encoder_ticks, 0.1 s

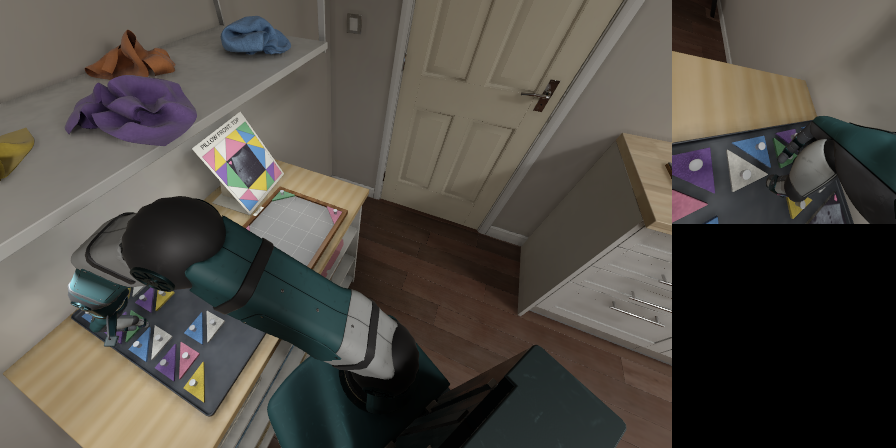R joints -44 40 94 22 -22, 486 407 90, 2 -29 -96, 46 85 -25, 11, tips 15 28 124, 15 65 126, 6 43 74. Torso joints 641. Base. Camera 4 130 769, 54 -37 -76, -56 -83 0
1552,2504,3118,2296,1796,11,15,28,124,15,65,126,6,43,74,641,0,0,2048

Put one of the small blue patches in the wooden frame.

1522,2562,3067,2283,1803,11,15,28,124,15,65,126,6,43,74,641,0,0,2048
